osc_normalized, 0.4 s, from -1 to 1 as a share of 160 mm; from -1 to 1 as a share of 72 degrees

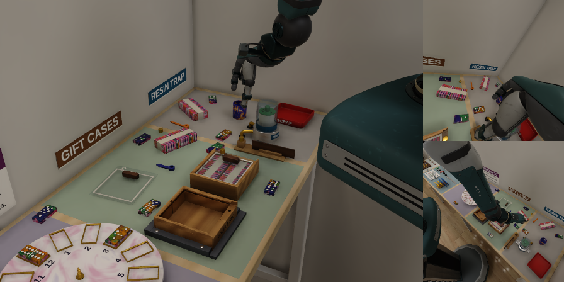R 563 -12 167, 16 20 -97, 93 -35 8, 47, tips 15 2 125, 15 85 126, 6 44 74. Base. Camera -210 597 599, 72 -49 -50, -57 -82 0

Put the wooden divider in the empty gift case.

[-0.180, -0.182, -0.039, 0.185, -0.109, -0.246, 0.49, 0.000, 0.070, 0.000, 0.000, -0.097, 0.000, 0.000, 0.000, 0.000, 0.000, 0.000, 0.000]
